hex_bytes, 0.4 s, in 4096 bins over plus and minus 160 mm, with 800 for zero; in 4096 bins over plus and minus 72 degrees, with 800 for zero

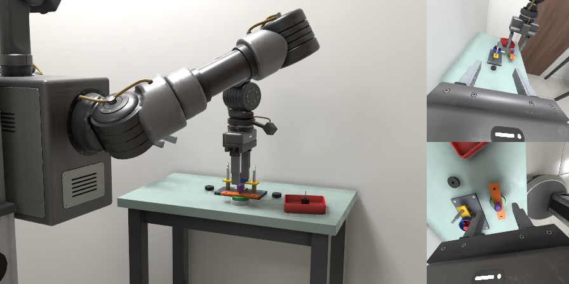R 72 308 1332, 0 100 0, -39 0 -92, 60. L -134 246 1514, 89 26 -37, -38 0 -92, 70. Base. Camera 379, 0 16 99, 100 -1 0

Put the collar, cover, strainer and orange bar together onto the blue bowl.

7FE7FE92380080080074D8008008008008008005DC800800800
